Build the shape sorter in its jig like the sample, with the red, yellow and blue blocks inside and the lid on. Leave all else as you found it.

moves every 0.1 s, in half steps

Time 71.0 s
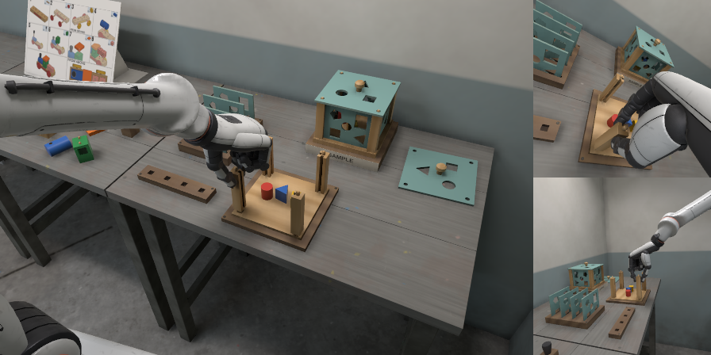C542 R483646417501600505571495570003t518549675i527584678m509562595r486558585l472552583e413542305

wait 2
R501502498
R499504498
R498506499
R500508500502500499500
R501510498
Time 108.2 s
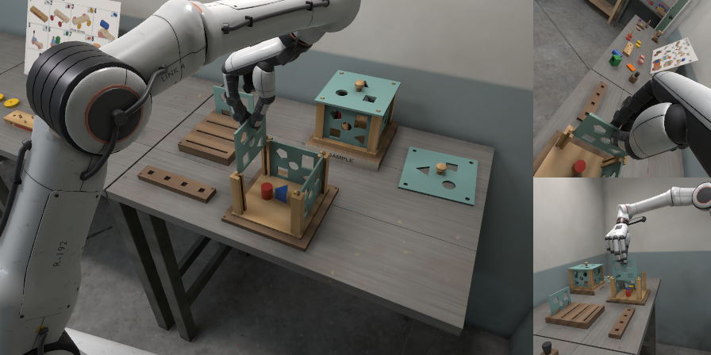C542 R492623434496600498413497550000t522556676i534575679m510577678r486559581l472554581e453557349

R498498499501500498500
hold
hold
R499514496
R499532496502500501500
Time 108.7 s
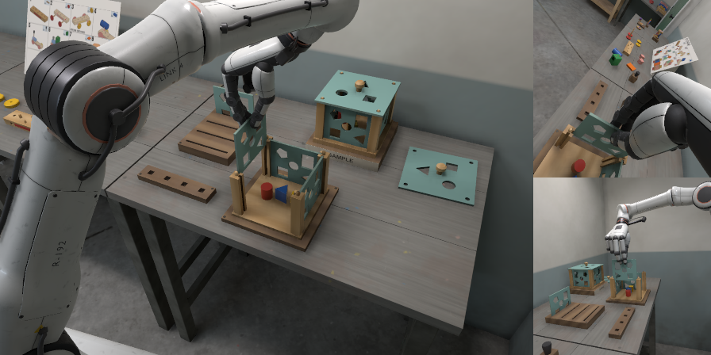C542 R492623434496600499413497550000t522556676i534575679m510577678r486559581l472554581e453557349

R499544496
R499550496502500499500
R499554498
R497554497
R497552495
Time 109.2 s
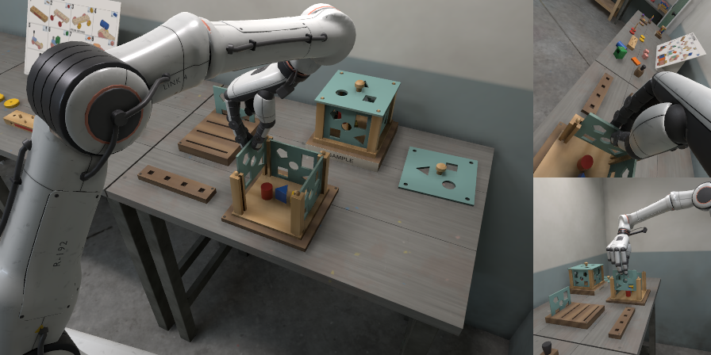C542 R492639433496600500413497550000t522556676i534575679m510577678r486559581l472554581e453558349

R499548496
R499538498502500501500
R499526498
R499512498
R499502498
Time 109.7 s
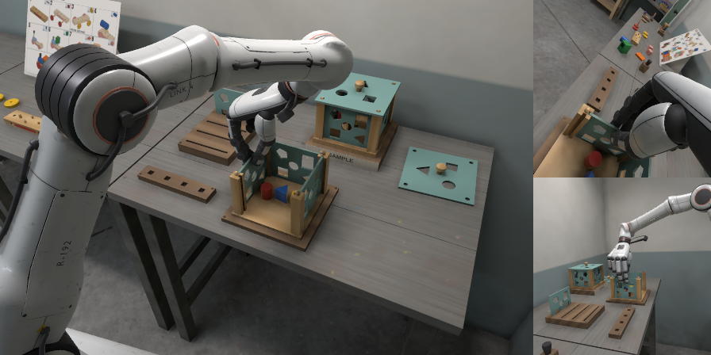C542 R492648433496600500413496550000t522556676i534575679m510577678r486559581l472554581e454559350

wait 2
R501500498t503529488i496484493m498487493l500499501
Rt501510497i499495498m499495498
R499502498t500499500i500501500m500501500l500501500
R498502499t500499500i500501500l501501499
Rt500499500i500502500m500502500
R501496498t500499500i500502500m500502500l501500500
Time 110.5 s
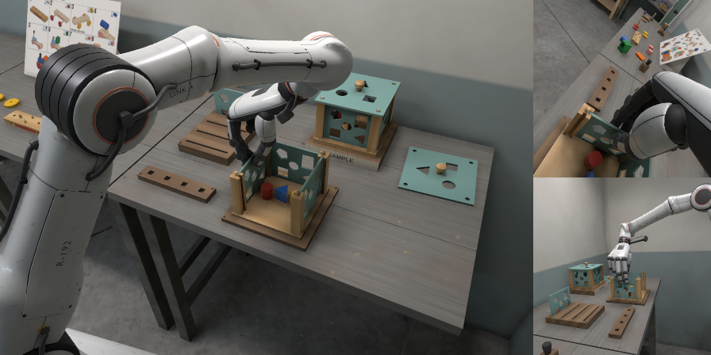C542 R492648433496600500413497550003t522554677i534578679m510579678r486559581l471554581e454559350

R498468499t500495500i500507500m500505500r500499502l501500501
R495442509500506500500t500489500i499511500m500510500r500500505l500501502
R487446546500524500500i500510500r500499505
R480466584500542500500m499506500r500498509l500501501
R478486600499552498500m499502500l500501502
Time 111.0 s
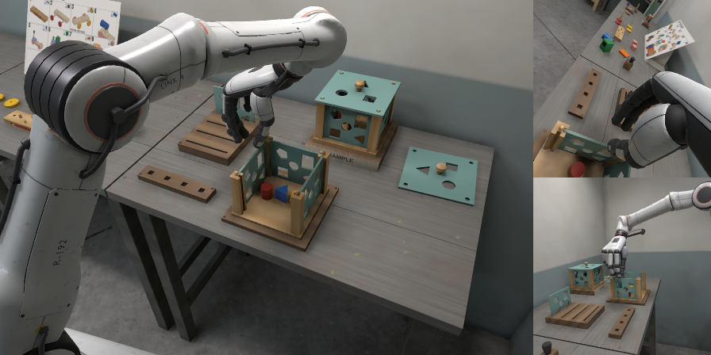C542 R490639443496600500423497564025t521543677i534590679m510590678r487558588l470555583e452558351

R479496596501556496500i500500499r499500506
R479502588503556497500
R481502580503556497500
R482502578503558497500
R482502578503558497500
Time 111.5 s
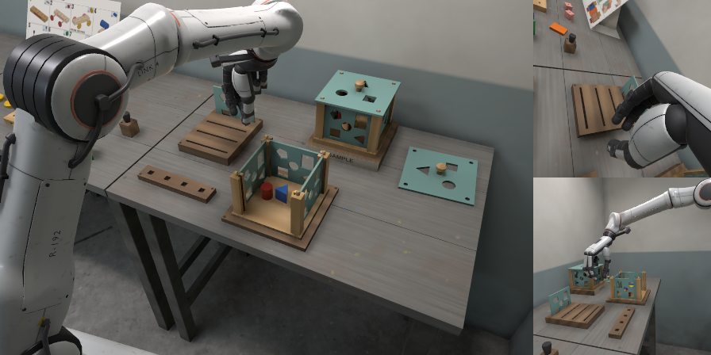C542 R485639467498600499466500594026t522543677i534590678m509590678r486557594l470555585e445557354

R483502576503556497500
R486502573504552495500
R484502572504550495500
R484502572503548497500
R484502577503546497500
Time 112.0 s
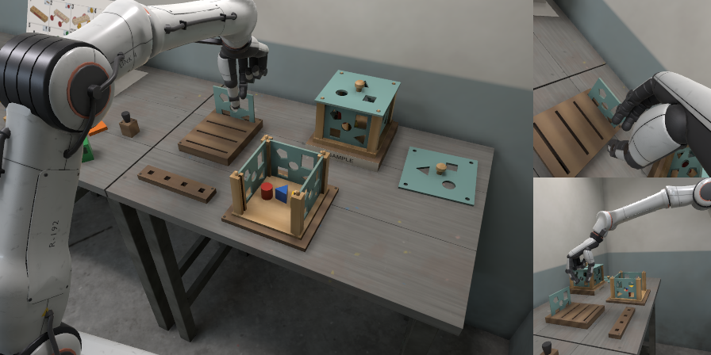C542 R481640488499600499514501599026t522543677i534590678m509590678r486557594l470555585e439559361

R484502585501546496500
R481502590501544496500
R481504580501532496500
R486502563501518496500
R494500536502508499500
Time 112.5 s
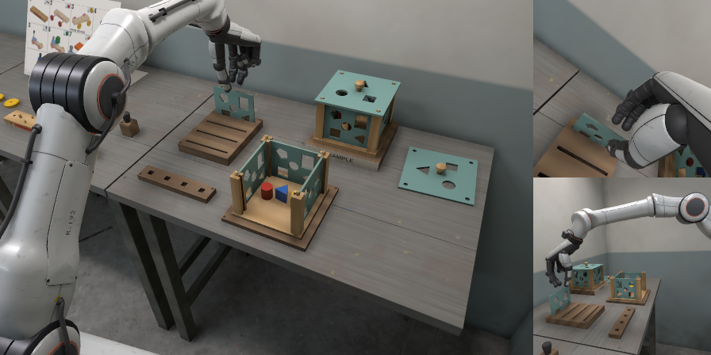C542 R477641509500600499546501589026t522543677i534590678m509590678r486557594l470555585e437573378

hold
R501498498502500499500
hold
hold
hold
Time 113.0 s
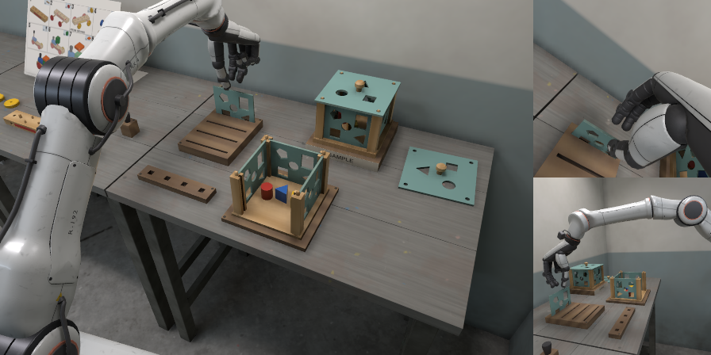C542 R477641511500600500547500589026t522543677i534590678m509590678r486557594l470555585e436574379

hold
hold
R502498499
hold
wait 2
R499518498t500504500i500498500m500497500
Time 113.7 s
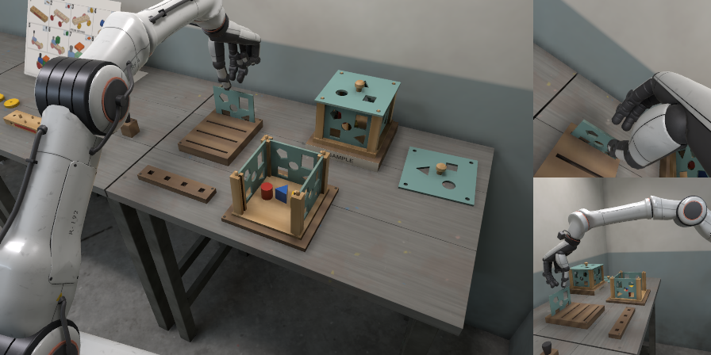C542 R477641511500600500547500589026t522543677i534590678m509590678r486557594l470555585e437574379

R499538496500502500500t500506500i500496500m500495500
R501546496t500506500i500496500m500495500
R501538498t500505500i500496500m500495500
R501522498t500505500i500496500m500495500
Rt500505500i500495500m500495500
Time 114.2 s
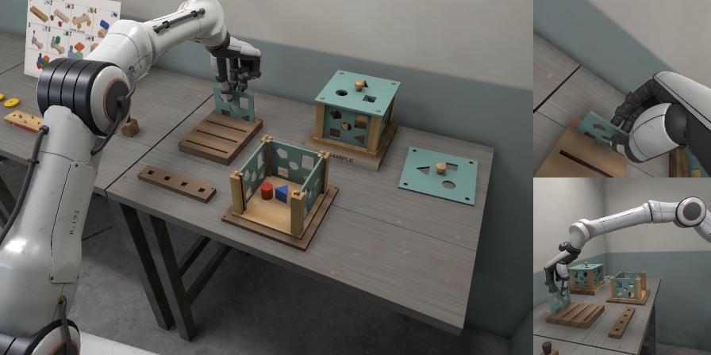C542 R477651511500600500547500588009t522552677i534583678m509582678r486557594l470555585e437575380

Rt500505500i500495500m500495500
Rt499505500i500495500m500495500
Rt499505500i500495500m500494500
Rt500500499i500495500m500500499
Rt501510496i499497498m500496497r500500499
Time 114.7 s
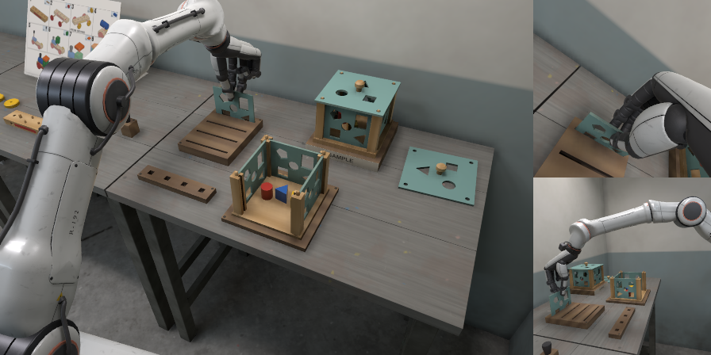C542 R477651511500600500547500588002t521554677i534577679m509578678r486557594l470555585e437575380

Rt502525491i497492496m499489494r500500496l500501497
Rt504537484i496486493m498483491l501501496
Rt505538483i496483493m498481491r500500496l501501496
Rt505537483r500500497l503497500
Ri496483493
Rm500482490
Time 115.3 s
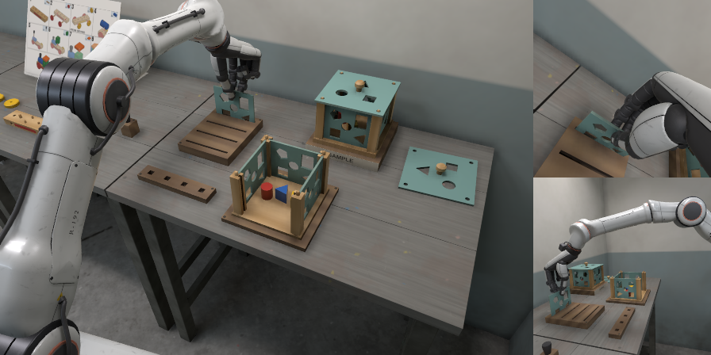C542 R477651511500600500547500588000t521557676i533577678m508577678r486557588l471554581e437575380

Rl502498502
Rl502498503
Rl502498503
hold
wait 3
R501468496
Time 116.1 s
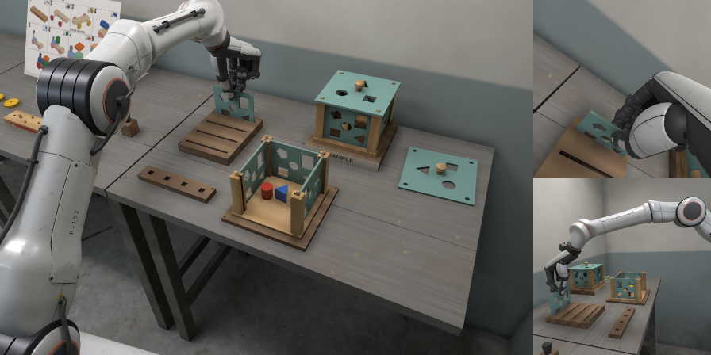C542 R477651511500600500547500588000t522557676i532577678m510577678r486557588l472551584e437575380

R503436490
R515416461
R528420431
R540424410
R542432402501500502500
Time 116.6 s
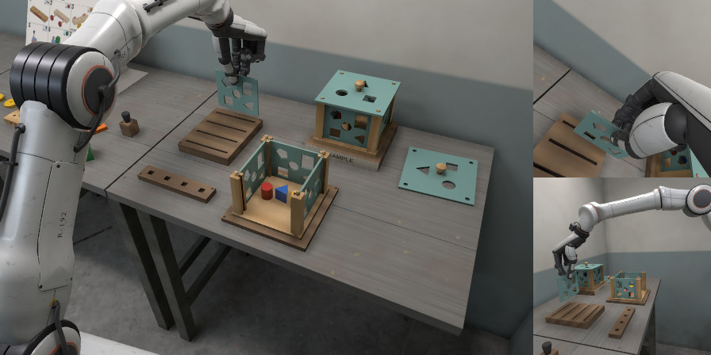C542 R482632498501600501547499588000t522557676i532577678m510577678r486557588l472551584e436563368

R544440398
R542444396499500502500
R539450391
R534460387499500502500
R529470383
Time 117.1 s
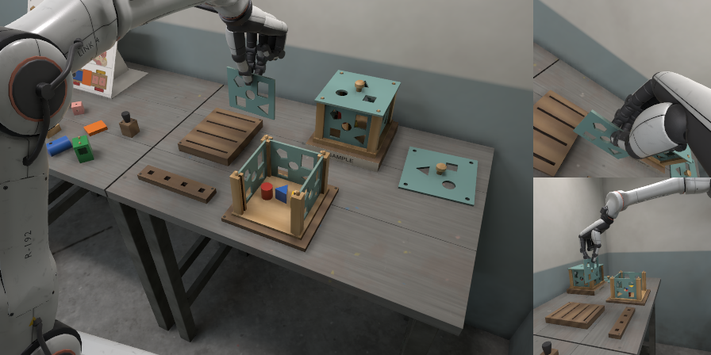C542 R493618470499600503548497588000t522557676i532577678m510577678r486557588l472551584e434549344

R524478380499502502500
R520486379
R518492376498500501500
R517498376498500501500
R513504373499500502500
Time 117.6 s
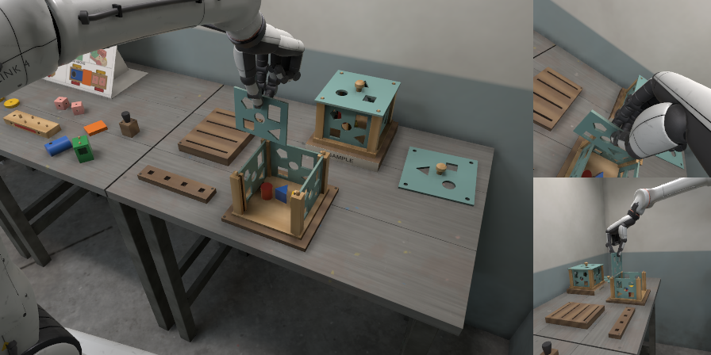C542 R498614437498600505549496587000t522557676i532577678m510577678r486557588l472551584e424542321

R510508378
R509510382498500501500
R505510404
R504508428
R503506461
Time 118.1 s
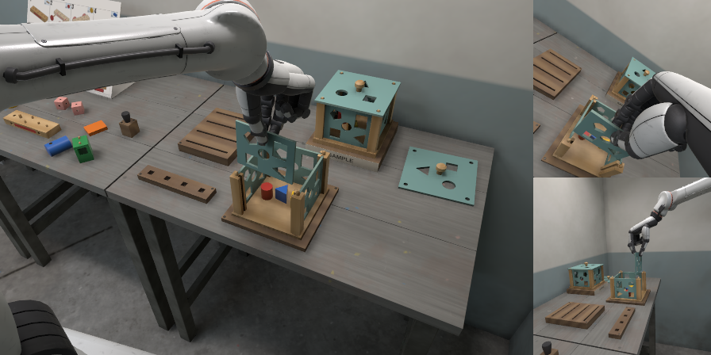C542 R500616410498600506549496587000t522557676i532577678m510577678r486557588l472551584e411542308

hold
hold
hold
hold
hold
